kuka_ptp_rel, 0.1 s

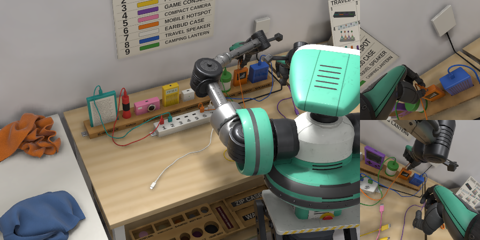R joints 100 32 -80 114 57 -93 79, 503 -22 176, 0 0 -100, 100 -1 0, 10, tips 18 29 106, 17 65 108, 6 44 74, -10 40 66, -21 39 59. L joints 107 19 -100 72 56 -75 80, 689 83 129, 8 5 -100, -93 -36 -9, 0, tips 16 -38 124, 22 -55 126, 6 -45 63, -11 -43 56, -22 -42 51. Torso joints 199. Base. Camera -926 533 1324, 73 -9 -67, -12 -99 1

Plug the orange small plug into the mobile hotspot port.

R: PTP_REL {A1 -0.02, A2 -0.03, A3 -0.03, A4 -0.09, A5 -0.02, A6 0.05, A7 -0.04}
R: GRIP(10.0)
L: PTP_REL {A1 0.37, A2 -0.09, A3 0.45, A4 -0.27, A5 0.34, A6 -0.43, A7 -0.58}
L: SET_thumb({thumb_x -0.2, thumb_y 4.1, thumb_z 1.6})
L: SET_index({index_x -0.6, index_y -3.5, index_z 1.6})
